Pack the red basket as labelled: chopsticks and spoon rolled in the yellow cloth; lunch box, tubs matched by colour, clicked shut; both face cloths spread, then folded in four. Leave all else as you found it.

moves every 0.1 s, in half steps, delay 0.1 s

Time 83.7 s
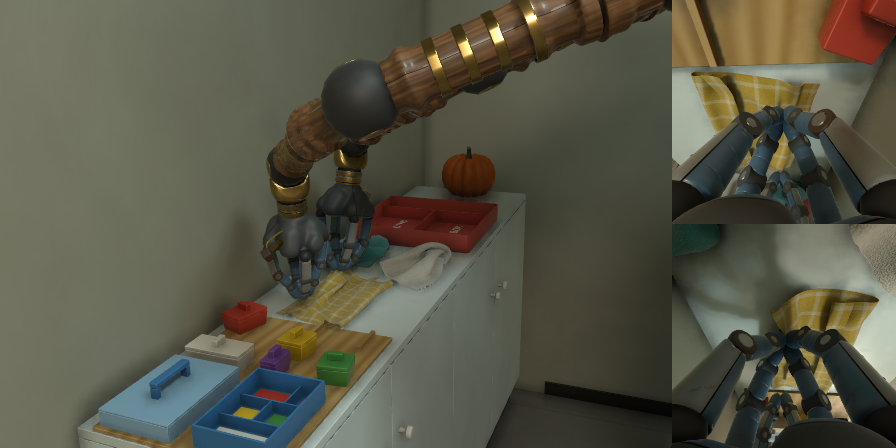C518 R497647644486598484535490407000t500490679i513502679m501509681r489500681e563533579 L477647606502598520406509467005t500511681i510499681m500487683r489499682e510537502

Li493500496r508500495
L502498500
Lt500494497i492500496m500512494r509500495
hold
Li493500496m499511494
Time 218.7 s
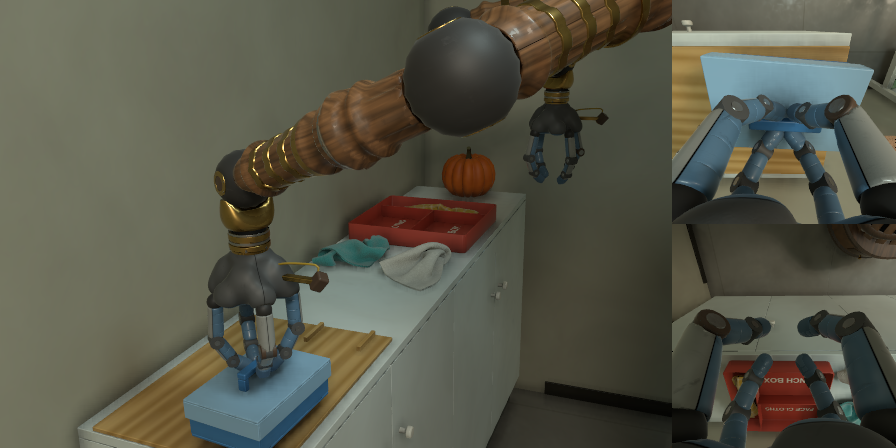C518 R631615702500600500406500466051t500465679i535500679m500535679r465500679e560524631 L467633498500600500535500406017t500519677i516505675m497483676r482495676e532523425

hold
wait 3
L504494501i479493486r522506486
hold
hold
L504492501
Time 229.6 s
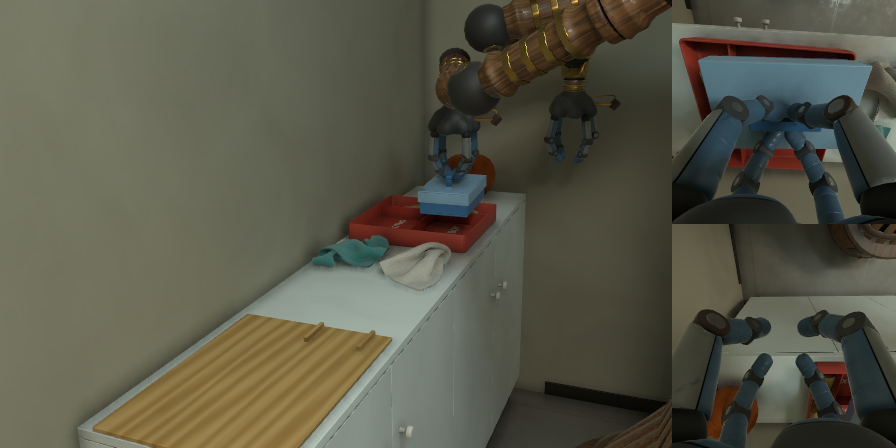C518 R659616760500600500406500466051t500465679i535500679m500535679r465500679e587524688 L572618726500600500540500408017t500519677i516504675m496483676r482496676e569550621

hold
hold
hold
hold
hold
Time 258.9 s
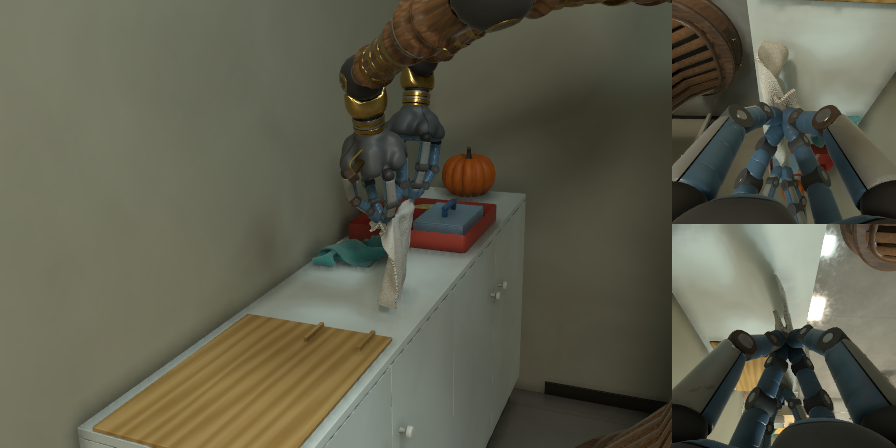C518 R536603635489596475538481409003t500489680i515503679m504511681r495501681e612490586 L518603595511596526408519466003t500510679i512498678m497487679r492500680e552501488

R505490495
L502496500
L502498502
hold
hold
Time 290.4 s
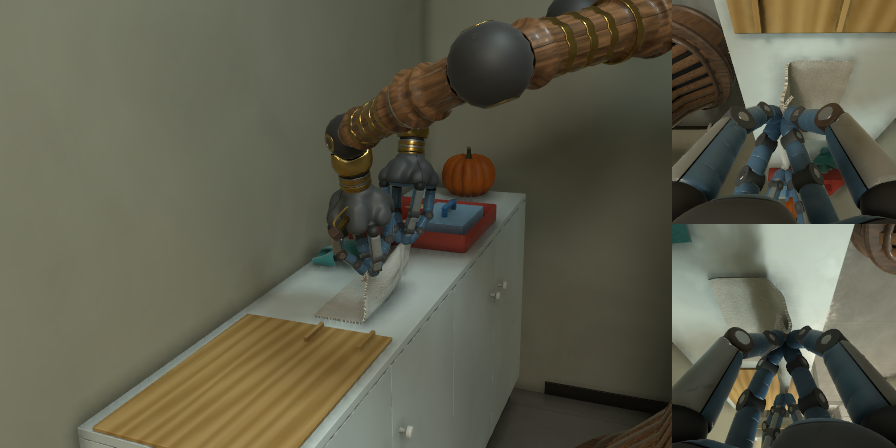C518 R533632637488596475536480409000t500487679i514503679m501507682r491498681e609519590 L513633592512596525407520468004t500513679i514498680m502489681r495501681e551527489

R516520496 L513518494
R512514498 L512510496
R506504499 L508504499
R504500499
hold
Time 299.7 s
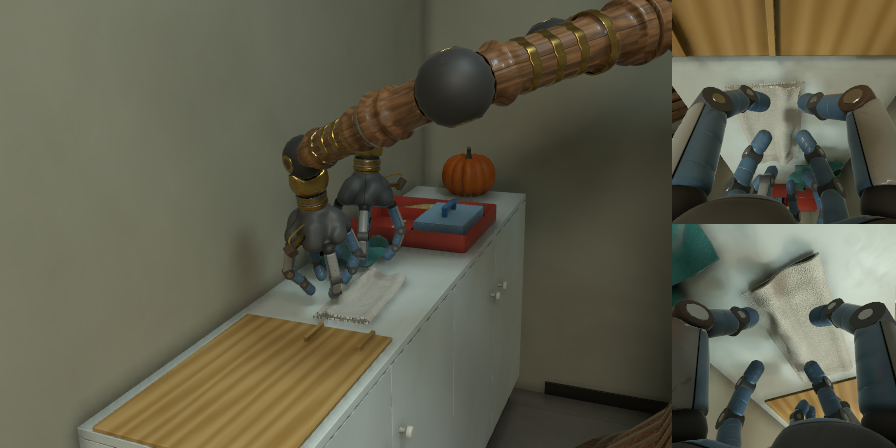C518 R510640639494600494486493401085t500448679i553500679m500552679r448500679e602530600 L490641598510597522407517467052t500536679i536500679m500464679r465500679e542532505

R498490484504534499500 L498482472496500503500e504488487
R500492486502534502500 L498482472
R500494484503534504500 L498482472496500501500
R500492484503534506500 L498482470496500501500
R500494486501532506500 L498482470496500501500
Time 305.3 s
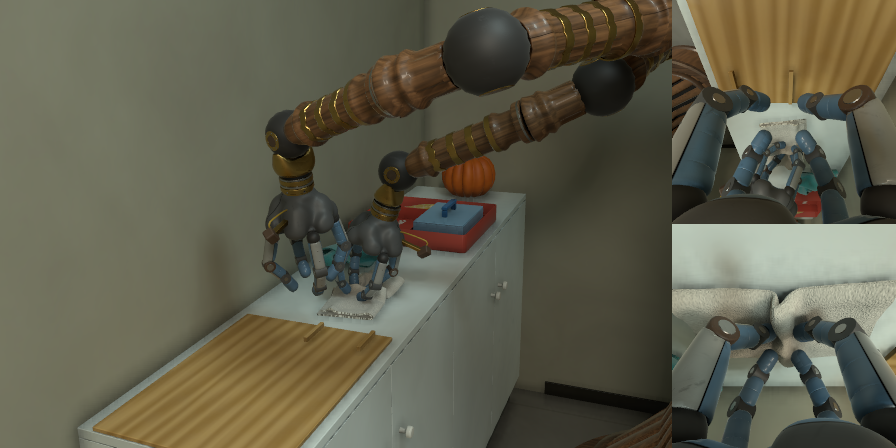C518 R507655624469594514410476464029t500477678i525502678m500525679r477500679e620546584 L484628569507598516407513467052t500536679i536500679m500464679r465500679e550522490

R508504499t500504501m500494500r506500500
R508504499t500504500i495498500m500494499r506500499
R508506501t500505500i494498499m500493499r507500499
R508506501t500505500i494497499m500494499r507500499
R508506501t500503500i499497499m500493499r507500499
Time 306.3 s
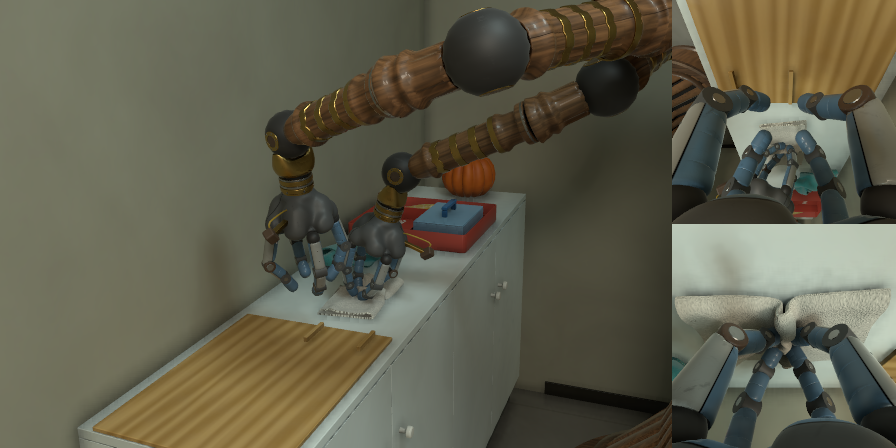C518 R508656623469594515410476464012t500484679i519504678m501516680r485500681e621546583 L484628569507598516407513467052t500536679i536500679m500464679r465500679e550522490

Rt500516491i477496487m499475484r527500483
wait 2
R502494502498500498500
R502486502497500494500
R502480502497500494500
R502476500497500494500r526500484
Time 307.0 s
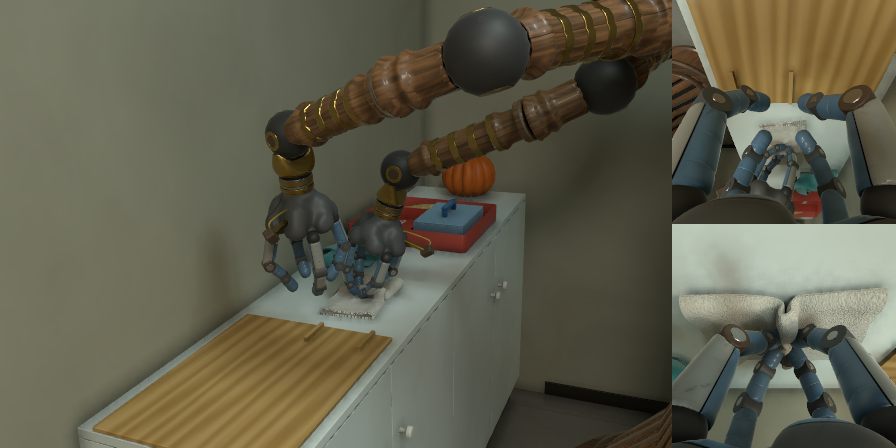C518 R508655624472595514409478464011t500485678i517504678m501515680r486500680e619544584 L484628569507598516407513467052t500536679i536500679m500464679r465500679e550522490

R504476499495500495500
R502478502495500495500
R502478502497500492500
R500478502497500494500
R502486502497500496500
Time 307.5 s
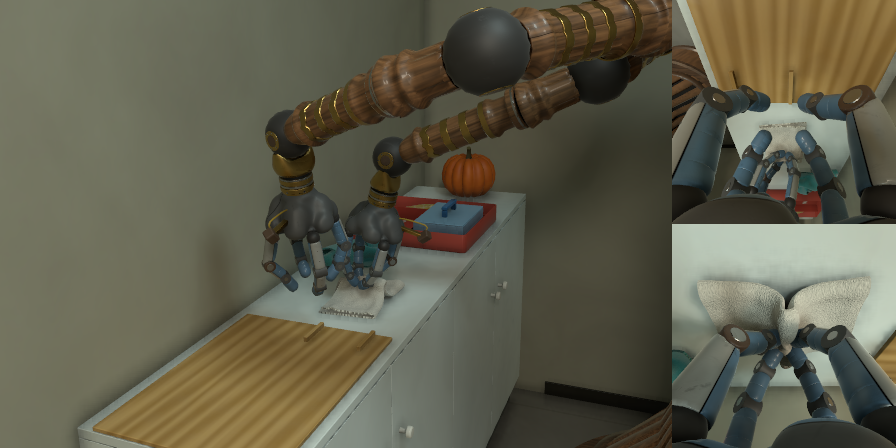C518 R508649623477597511408482465011t500485678i517504678m501515680r486500680e616539585 L484628569507598516407513467052t500536679i536500679m500464679r465500679e550522490

hold
hold
hold
R502486500
R502474502500500498500
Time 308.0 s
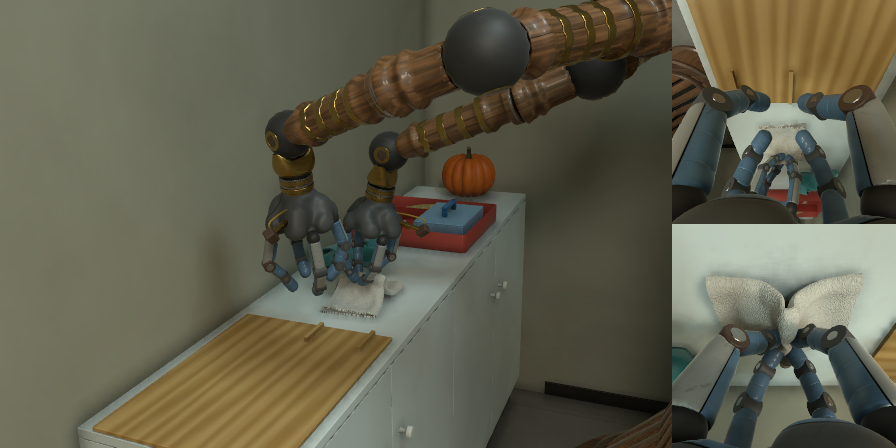C518 R508647623478597510408483465011t500485678i517504678m501515680r486500680e616538585 L484628569507598516407513467052t500536679i536500679m500464679r465500679e550522490

R502462502499500496500
R500454502497500496500
R500446502497500496500
R501442504497500494500
R503442506497500494500
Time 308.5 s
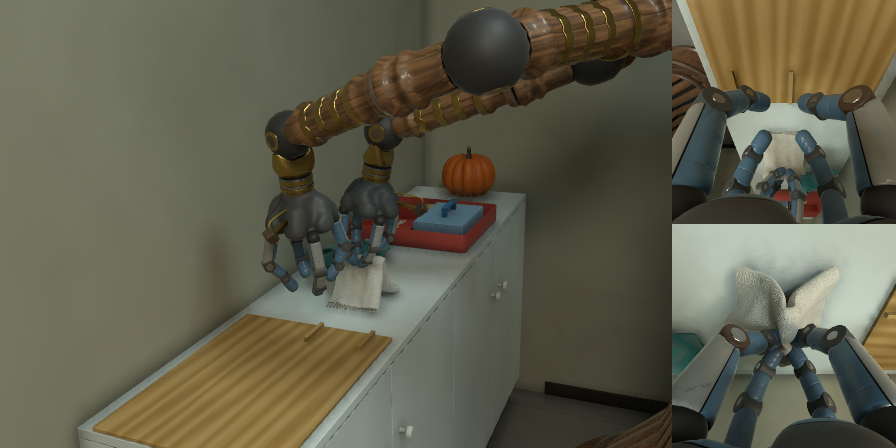C518 R508635624482598508407486465011t500485678i517504678m501515680r486500680e614530585 L484628569507598516407513467052t500536679i536500679m500464679r465500679e550522490

R501442508497500494500
R502442512
R502444516497500496500
R502452516497500496500
R502458516499500496500
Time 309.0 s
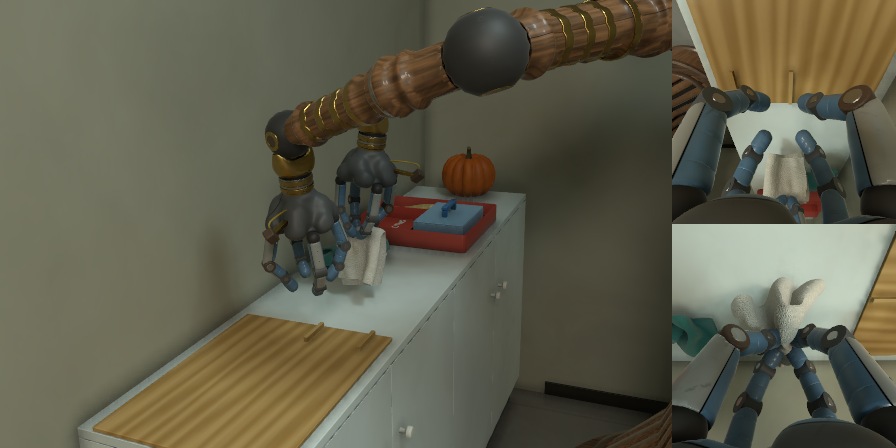C518 R508620627486599506407489465011t500485678i517504678m501515680r486500680e612521586 L484628569507598516407513467052t500536679i536500679m500464679r465500679e550522490

R504470514
R503478510500500498500
R503486506
R502494502
hold
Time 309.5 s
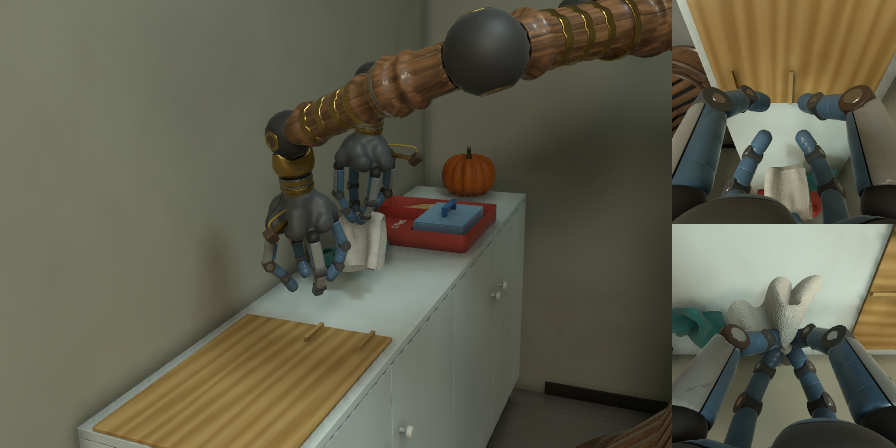C518 R508615629487599506407490465011t500485678i517504678m501515680r486500680e611518587 L484628569507598516407513467052t500536679i536500679m500464679r465500679e550522490

hold
hold
hold
hold
hold
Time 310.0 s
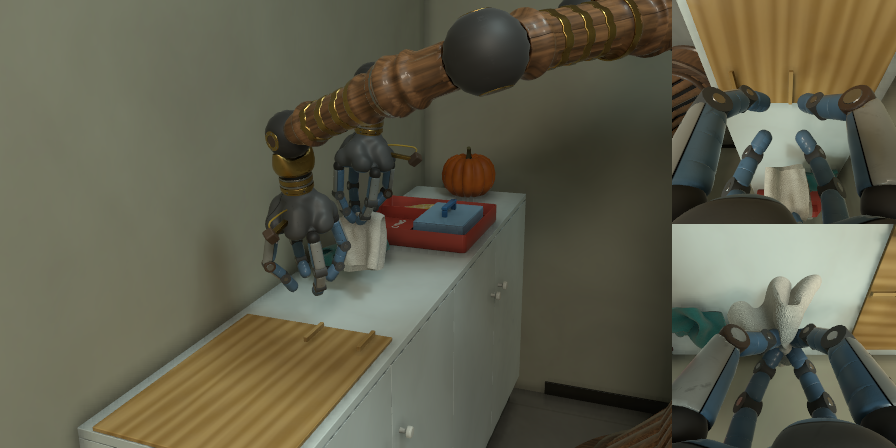C518 R508615629487599506407490465011t500485678i517504678m501515680r486500680e611518587 L484628569507598516407513467052t500536679i536500679m500464679r465500679e550522490

hold
hold
hold
hold
hold
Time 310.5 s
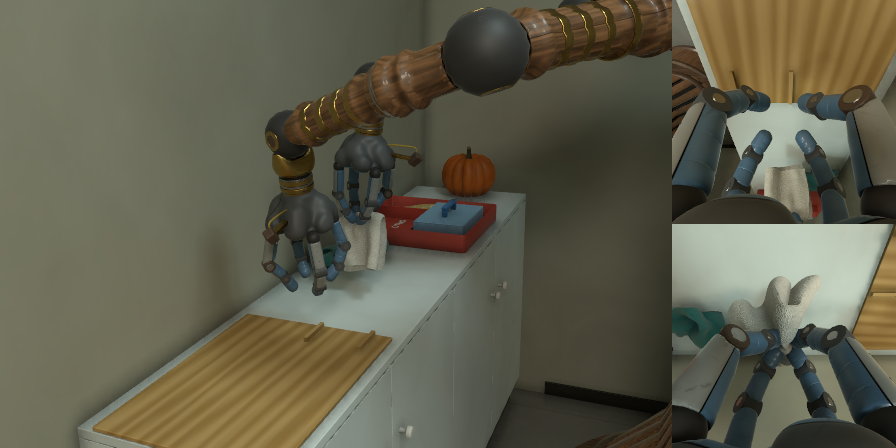C518 R508615629487599506407490465011t500485678i517504678m501515680r486500680e611518587 L484628569507598516407513467052t500536679i536500679m500464679r465500679e550522490

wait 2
R506496513501500504500
R508494527503500508500
R511492541504500512500
R513490551506500513500
R514490561508500515500
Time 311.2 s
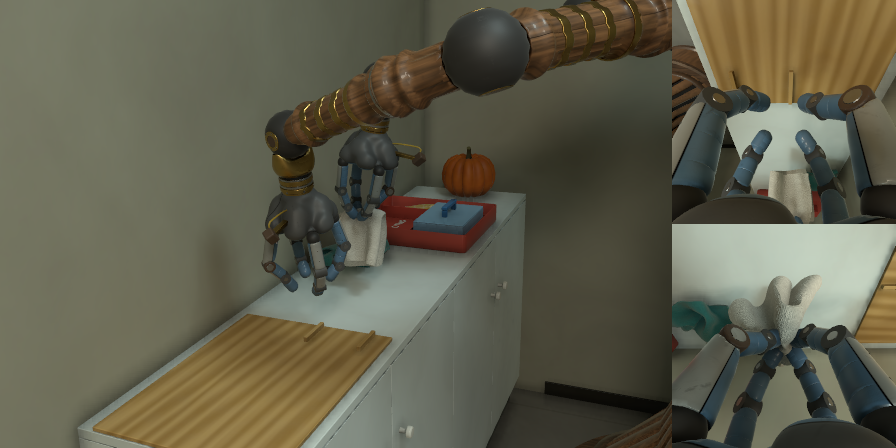C518 R510614637480598509408484465011t500485678i517504678m501515680r486500680e614517584 L484628569508598516407513467052t500536679i536500679m500464679r465500679e550522490

R513490565508500515500e505512495
R513490565506500515500e505514495
R515492565506500513500
R517494564506502511500
R513490567505502509500
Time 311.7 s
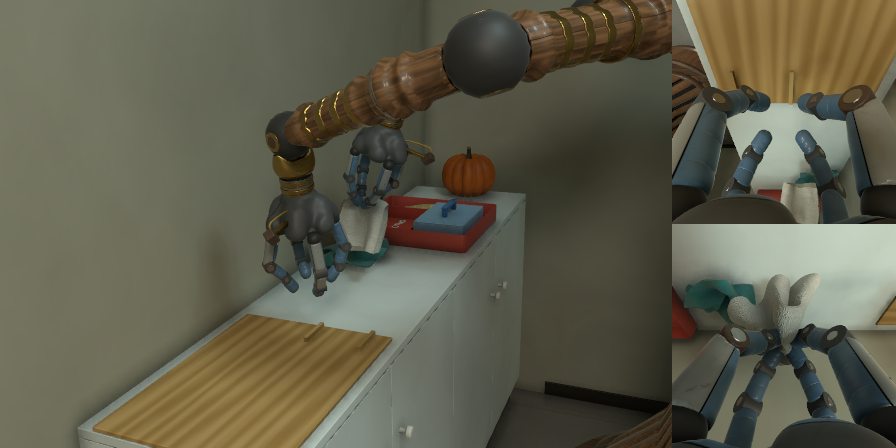C518 R512612654468594514410475464011t500485678i517504678m501515680r486500680e615518583 L484628569507598516407513467052t500536679i536500679m500464679r465500679e550522490

R515496567503500506500
R515498567503500504500
R515498567
R515498567502500502500
R513498565
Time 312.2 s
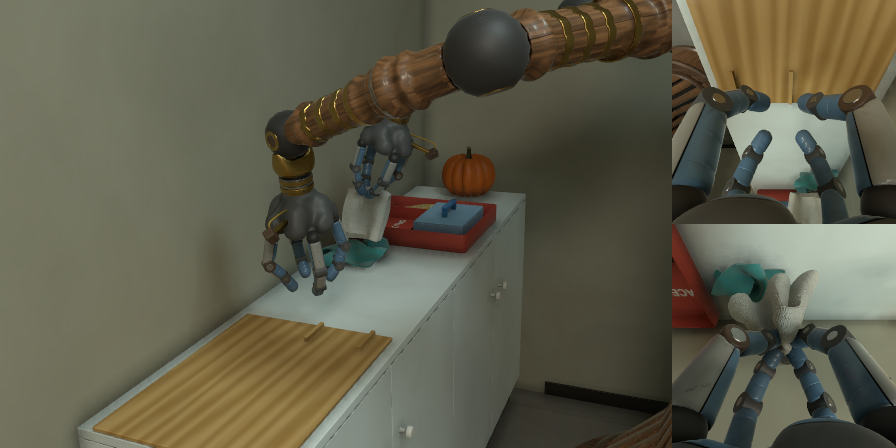C518 R515612672465592516411473463011t500485678i517504678m501515680r486500680e610518588 L484628570507598516407513467052t500536679i536500679m500464679r465500679e550522490

R515498567
R515498567
R513498567
R513498565
R515498567e473514540
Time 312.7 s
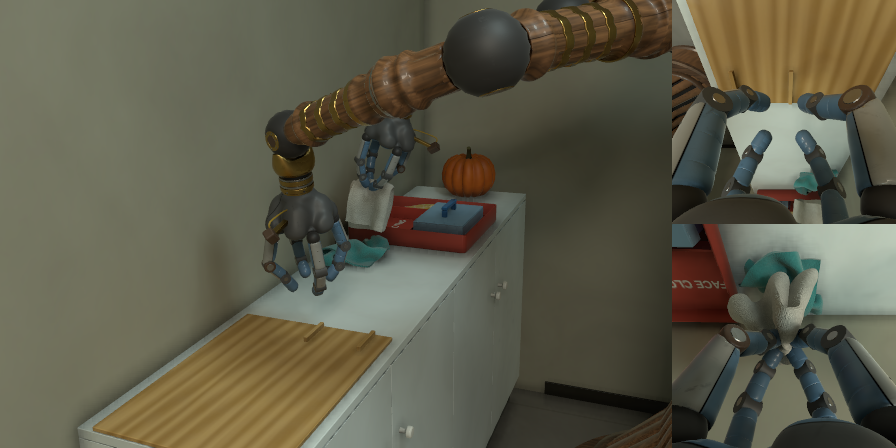C518 R518612690465592517411473463011t500485678i517504678m501515680r486500680e603519597 L484628569507598516407513467052t500536679i536500679m500464679r465500679e550522490

R515498567
R515500565
R515502565
R515496567
R517498566
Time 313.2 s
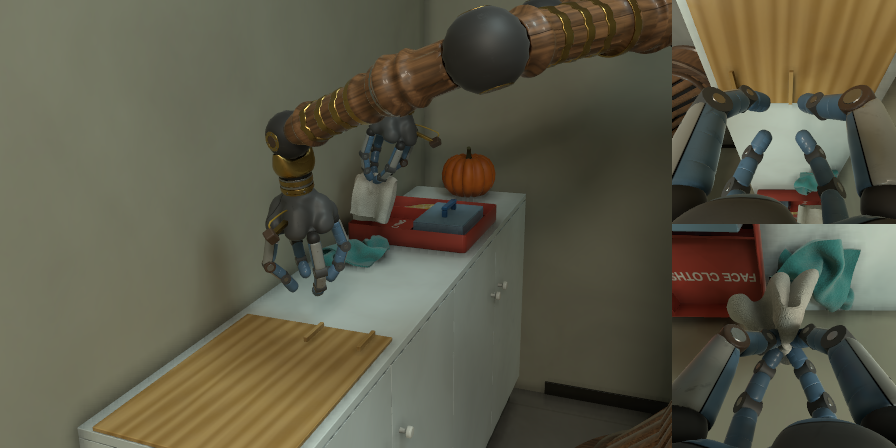C518 R522612708465592517411473463011t500485678i517504678m501515680r486500680e596520608 L484628569507598516407513467052t500536679i536500679m500464679r465500679e550521490

R517500566
R518500564
R520500564
R522500564
R524502563
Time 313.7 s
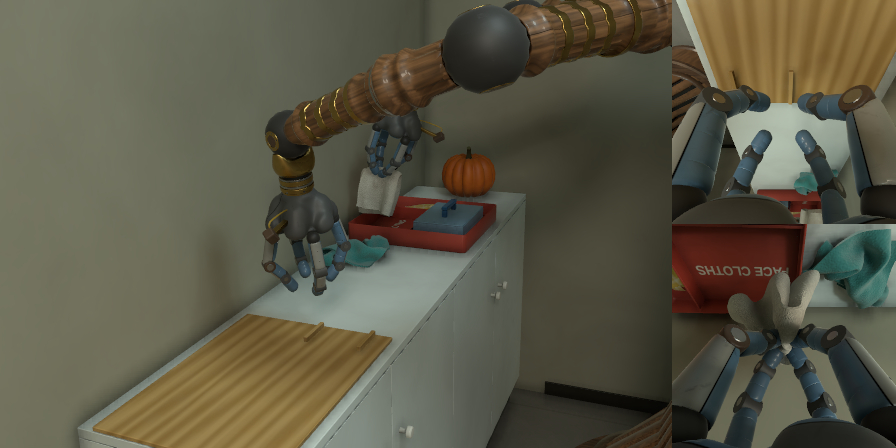C518 R526612726465592517411473463011t500485678i517504678m501515680r486500680e590521621 L484628569507598516407513467052t500536679i536500679m500464679r465500679e550521490

R524502563
R524502561
R524502561e484518550
R524504561
R523504555
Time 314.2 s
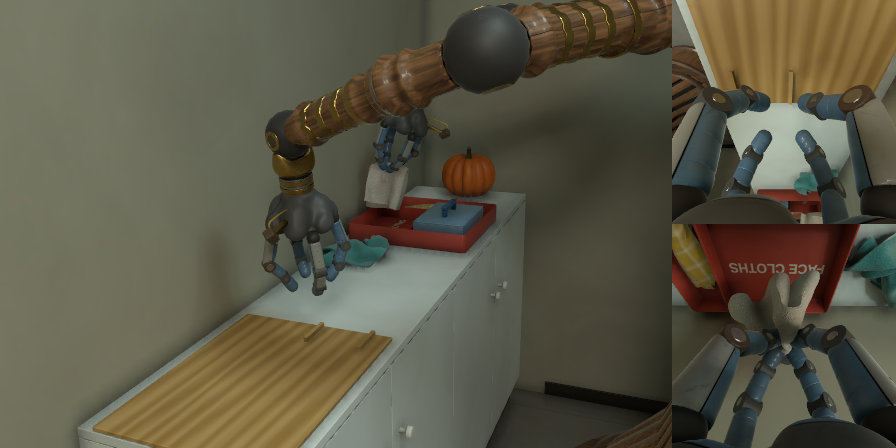C518 R532614743465592517411473463011t500485678i517504678m501515680r486500680e586524634 L484628570507598516407513467052t500536679i536500679m500464679r465500679e550522490

R520500546
R517500536
R513500524
R508500513
hold
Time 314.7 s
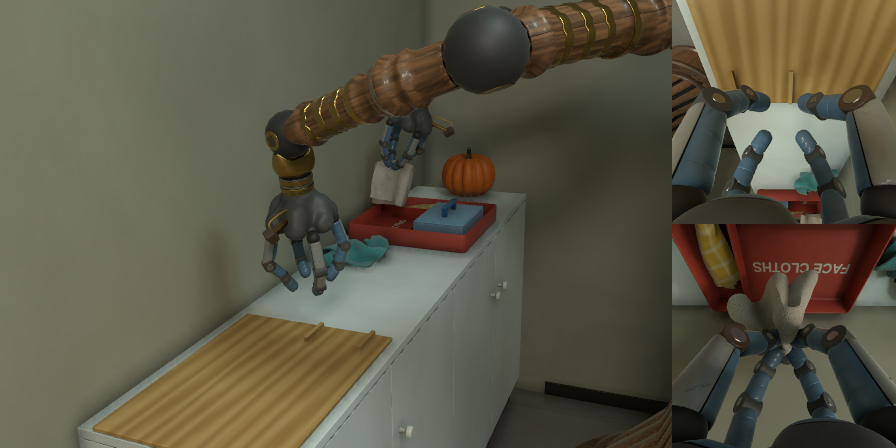C518 R535614751465592517411472463011t500485678i517504678m501515680r486500680e584525641 L484628569507598516407513467052t500536679i536500679m500464679r465500679e550522490

hold
hold
hold
hold
hold
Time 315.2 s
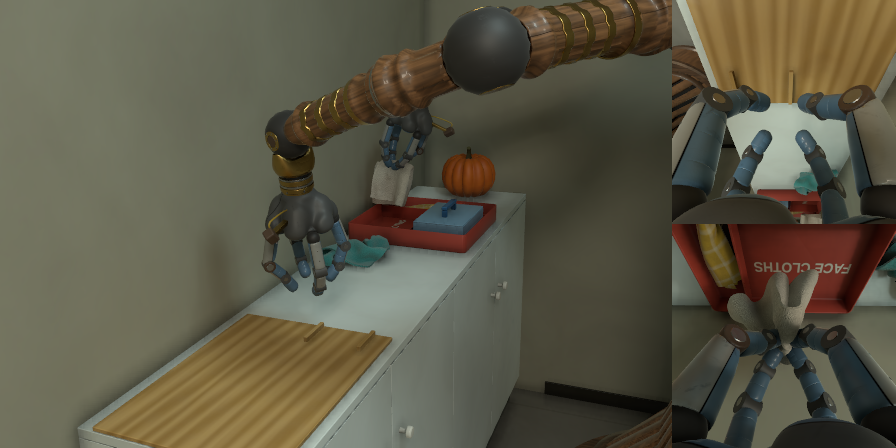C518 R535614751465592517411473463011t500485678i517504678m501515680r486500680e584525641 L484628569507598516407513467052t500536679i536500679m500464679r465500679e550522490

hold
hold
hold
hold
hold
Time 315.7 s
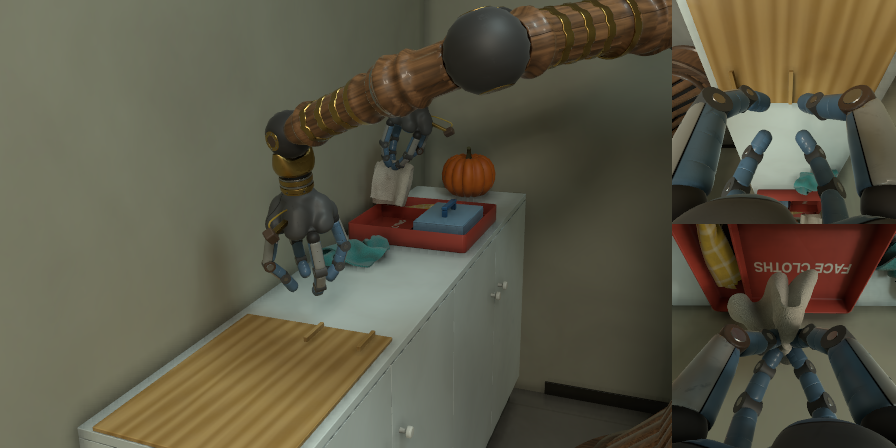C518 R535614751465592517411473463011t500485678i517504678m501515680r486500680e584525641 L484628569507598516407513467052t500536679i536500679m500464679r465500679e550522490

hold
hold
hold
hold
hold
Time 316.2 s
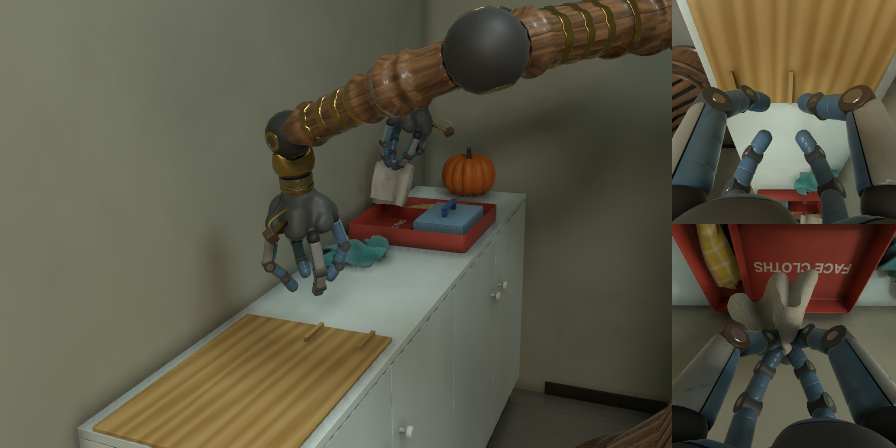C518 R535614751465592517411473463011t500485678i517504678m501515680r486500680e584525641 L484628569507598516407513467052t500536679i536500679m500464679r465500679e550522490

hold
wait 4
R502502502504500497500
R504504501507502493500
R504508503513502488500
R503512504516502484500
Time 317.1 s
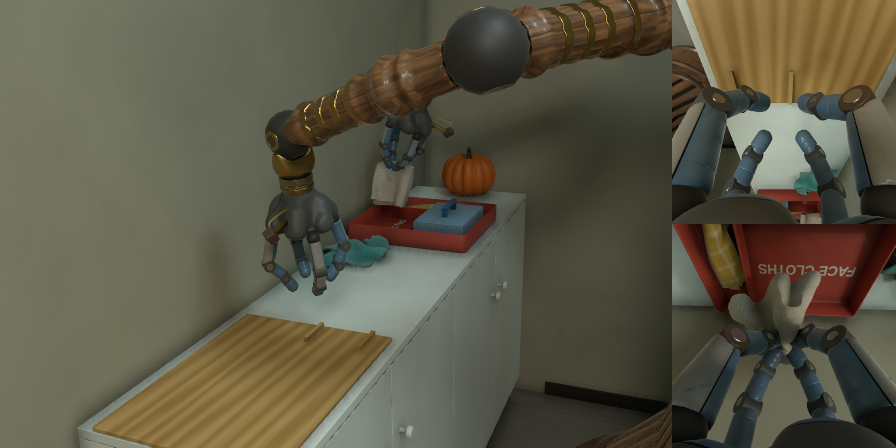C518 R536616752470593522410479463011t500485678i517504678m501515680r486500680e585527638 L484628569507598516407513467052t500536679i536500679m500464679r465500679e550522490

R505516505520502481500
R505516505522502481500
R505516505522502481500
R505514505522504481500
R505516505522504481500
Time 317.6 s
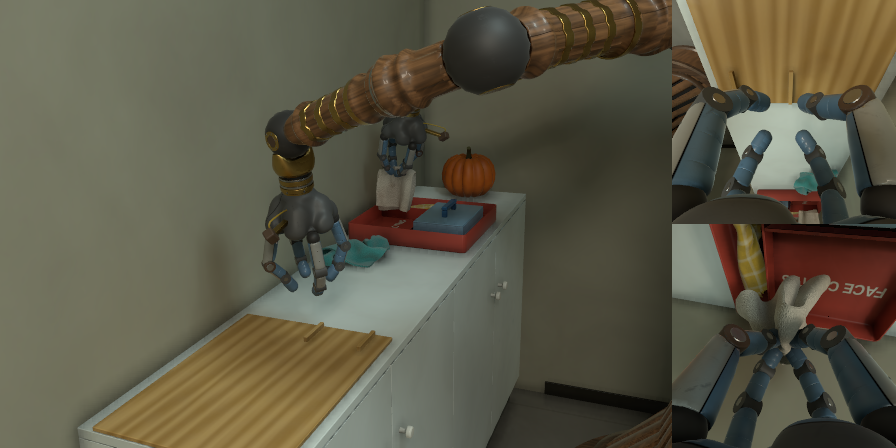C518 R537620754487591540407503463011t500485679i517504678m501515680r485500681e588538632 L484628569507598516407513467052t500536679i536500679m500464679r465500679e550522490

R505516505522502481500
R505514505520502483500
R504512503516502486500i480496488
R504508503513502490500
R504506503509502493500
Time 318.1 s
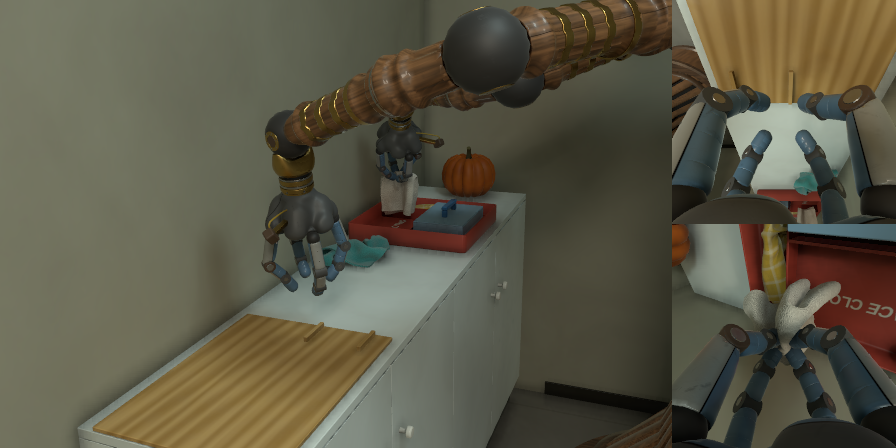C518 R538624755501584554408523467011t500484679i516504677m501515679r485499681e592549630 L484628569507598516407513467052t500536679i536500679m500464679r465500679e550522490

hold
R502500502
hold
hold
hold
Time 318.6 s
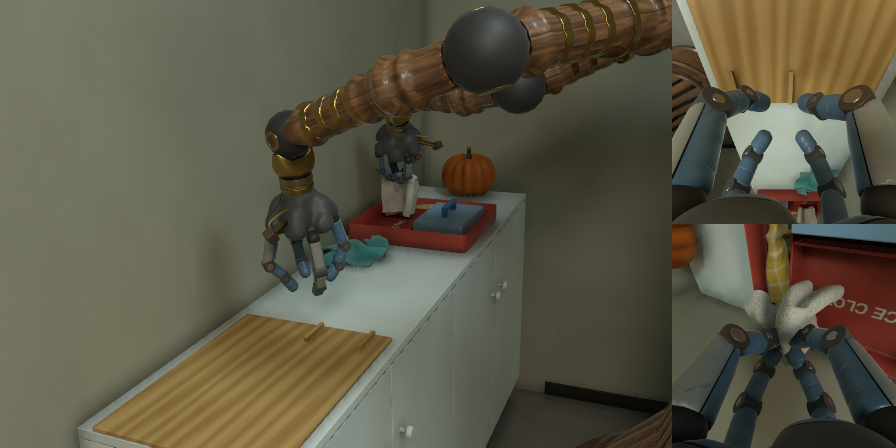C518 R538624756503583556409525468011t500484679i516504677m501515679r485499681e593551630 L484628569507598516407513467052t500536679i536500679m500464679r465500679e550522490

hold
hold
hold
hold
hold
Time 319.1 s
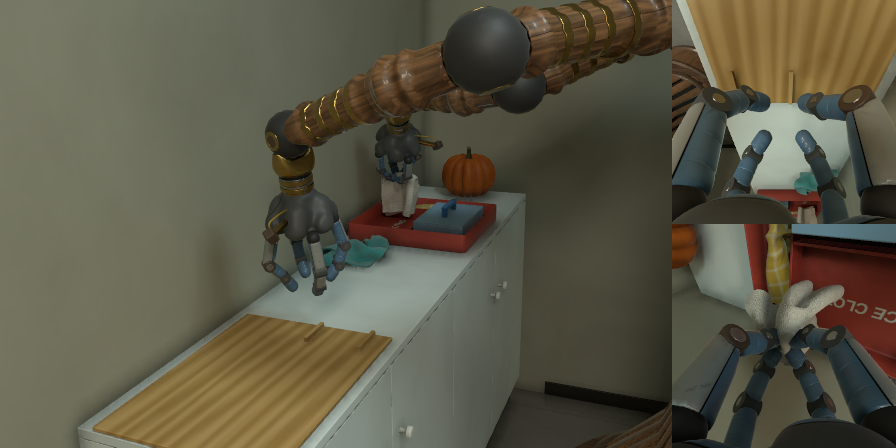C518 R538624755503583556409525468011t500484679i516504677m501514679r485499681e593551630 L484628569507598516407513467052t500536679i536500679m500464679r465500679e550522490

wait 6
R504504503
R507512505
R507518507
R507522505
R504526501
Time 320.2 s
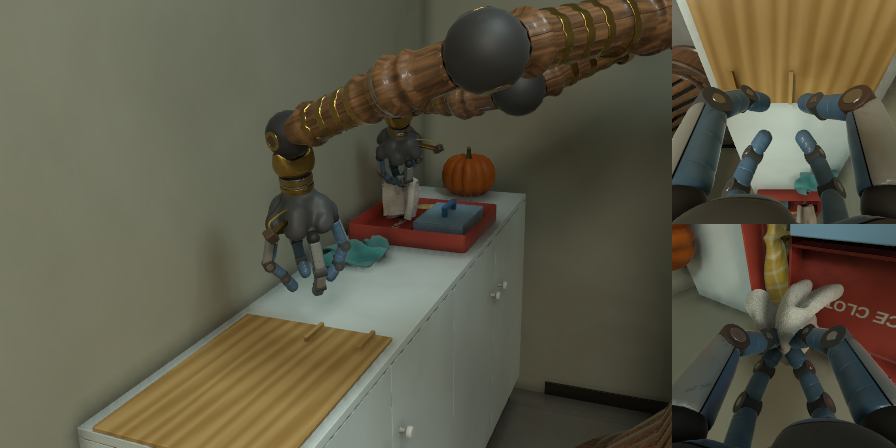C518 R539628757503583556409525468011t500484679i516504677m501514679r485499681e593553631 L484628569507598516407513467052t500536679i536500679m500464679r465500679e550522490

R502528498
R498524488498498500500
R495520480
R491516477498500502500
R491516477496500503500
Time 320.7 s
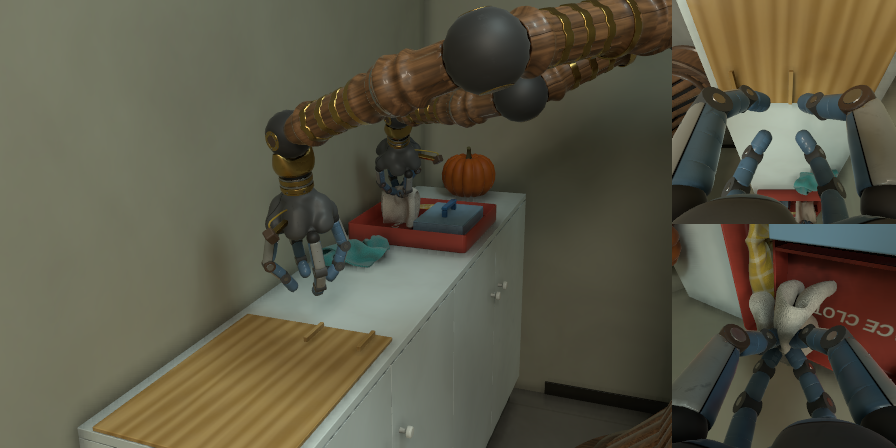C518 R537635753502584555409524467011t500484679i516504677m501515679r485499681e594555630 L484628569507598516407513467052t500536679i536500679m500464679r465500679e550522490

R491516477496500503500
R491516477496500503500
R491516477494500503500
R493516477492500501500
R493518479492502501500
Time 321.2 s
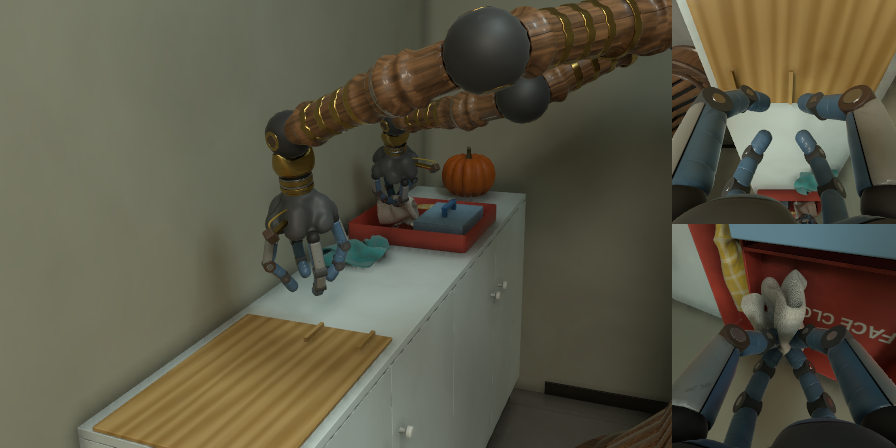C518 R534640746501586551408521466011t500484679i516504677m501515679r485499681e595555629 L484628569507598516407513467052t500536679i536500679m500464679r465500679e550522490

R491520481490502503500
R491518481490500503500
R493518481490500503500
R493518481487500506500
R491518481485500506500
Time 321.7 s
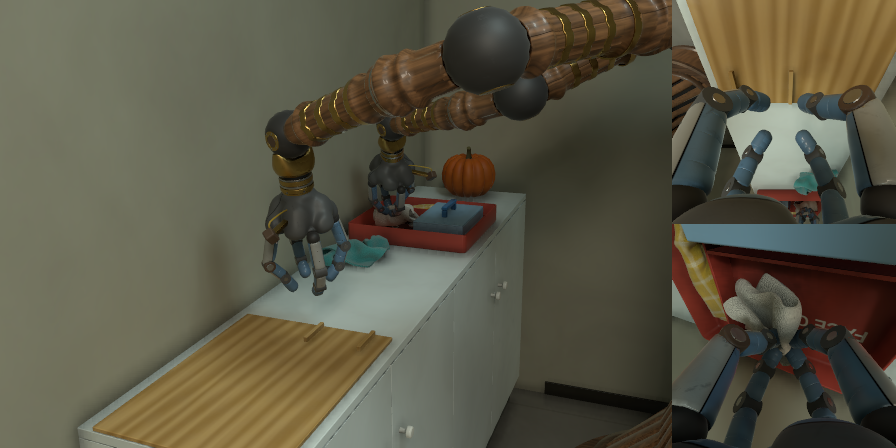C518 R531645740499591542407515465011t500485679i516504678m501515679r485500681e594553630 L484628569507598516407513467052t500536679i536500679m500464679r465500679e550522490

R494516485484500504500
R494514487486500504500
R497508490488500504500
R499504492492500503500
R501502496
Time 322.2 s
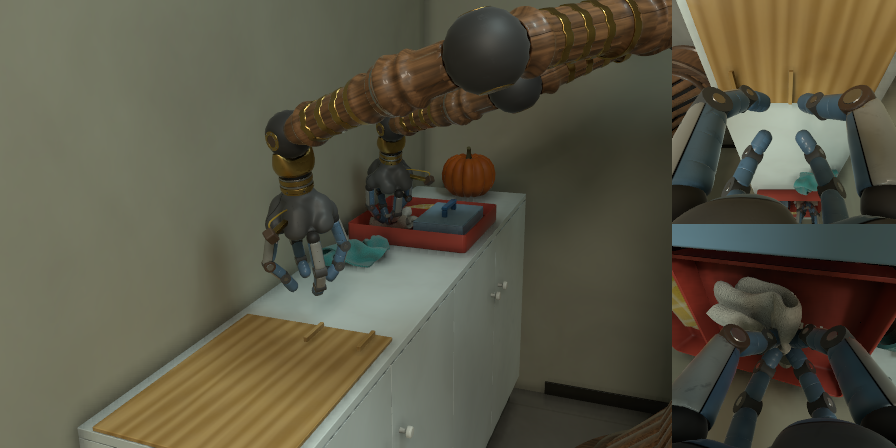C518 R529649736496595532407508464011t500485679i517504678m501515679r485500680e591550634 L484628570507598516407513467052t500536679i536500679m500464679r465500679e550522490

hold
hold
hold
R502498500492502501500
R500498498486502504500
R500498498484500504500
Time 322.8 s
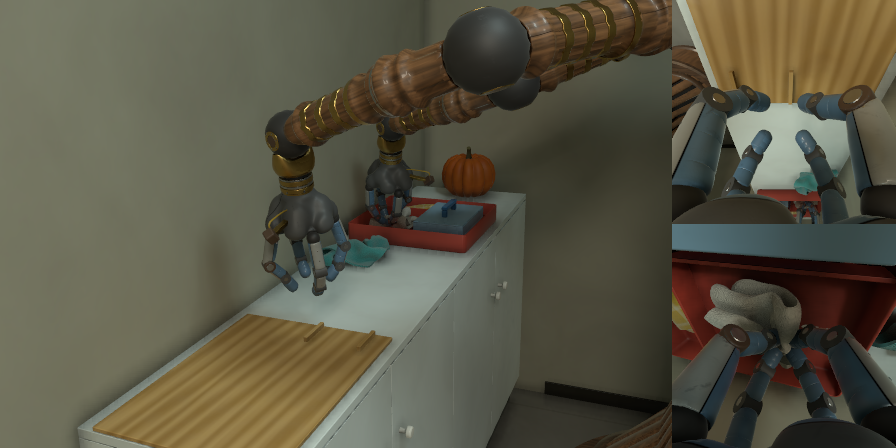C518 R529649736495596528407505465011t500485679i517504678m501515679r486500680e590548636 L484628569507598516407513467052t500536679i536500679m500464679r465500679e550522490

R499498496484500504500
R499498496484500504500
R499498494482500504500
R500498498484500502500
R500498498486500502500
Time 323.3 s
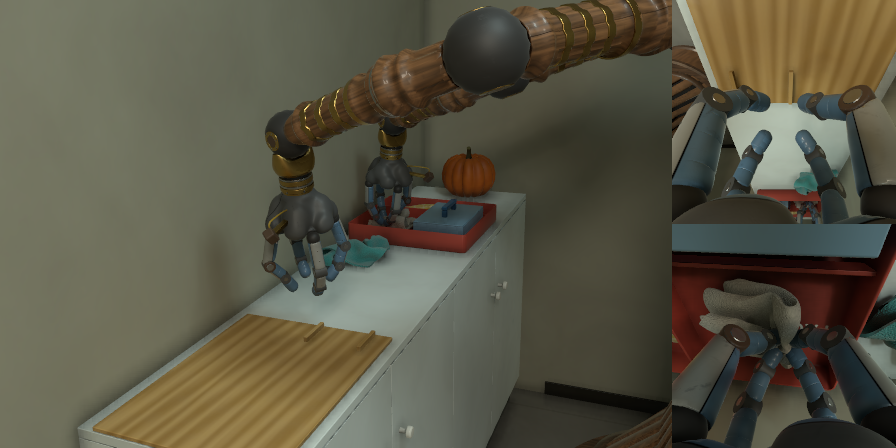C518 R528649734492599514406497465011t500485678i517504678m501515680r486500680e587543642 L484628569507598516407513467052t500536679i536500679m500464679r465500679e550522490

R502498498490500503500
Re499504508
R502498500498500500500
hold
R502498502
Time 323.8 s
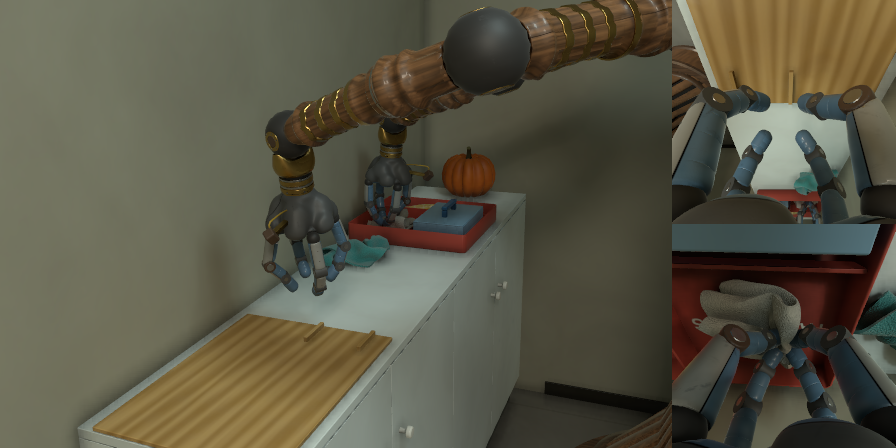C518 R527649733491599509407495465011t500485678i517504678m501515680r486500680e587543644 L484628569507598516407513467052t500536679i536500679m500464679r465500679e550522490

hold
R504498501
Ri480496488m499477485r525500484
Rt500505495i490496493m499488491r513500490
Rt500487500i510496499m499510498r490500497
R502498502498500500500t500478500i523496501m499525499r475500499
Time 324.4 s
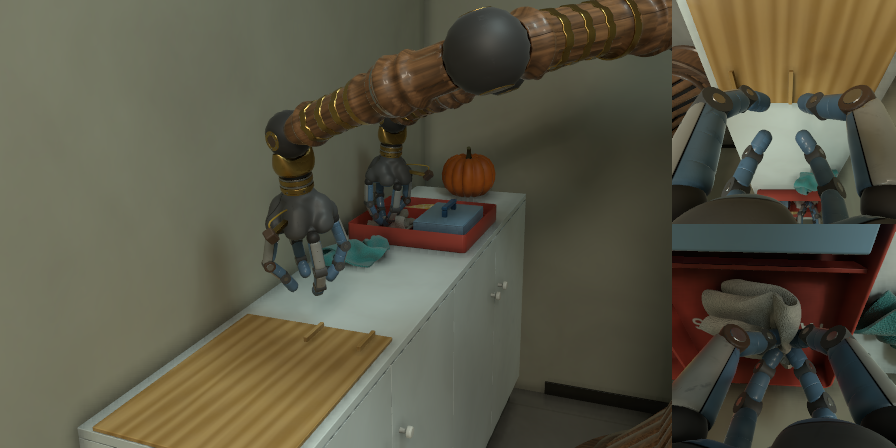C518 R527649733491599509406495465012t500484678i517504677m501515679r485500679e587543644 L484628569507598516407513467052t500536679i536500679m500464679r465500679e550522490

Rt500475501i525497502m499528501r472501500
R504498501498500500500t500483501i519499502
R504498501t500493501i508500501m499508501r491500501
R502498502498500500500t500499500i501500500
R502498502t500501500r501500500
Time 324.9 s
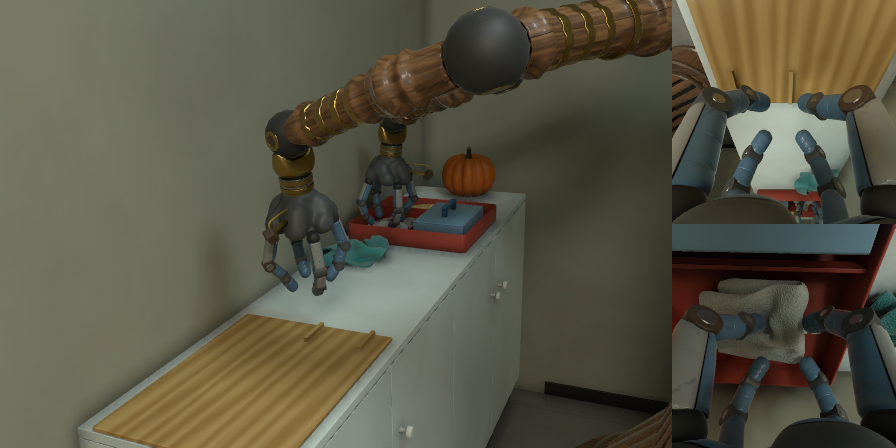C518 R527649734491599508406494465066t500457679i543500679m500542679r457500679e586542645 L484628569507598516407513467052t500536679i536500679m500464679r465500679e550522490

R504498501498500500500r501500500
R504498501
R502496502498500500500
R502496502496500501500
hold
